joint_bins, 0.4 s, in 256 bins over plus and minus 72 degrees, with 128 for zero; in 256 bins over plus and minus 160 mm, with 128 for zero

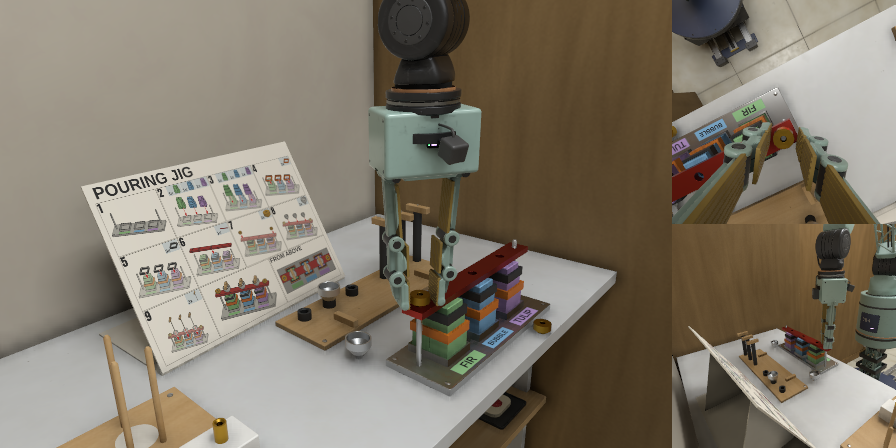R joints -13 38 115 0 27 -132, 703 150 136, 0 0 -100, 57 82 0, 36. Torso joints 157. Camera 323 697 456, 66 -68 -32, -72 -69 -3

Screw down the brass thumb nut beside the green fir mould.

128 128 128 128 128 74 22 128
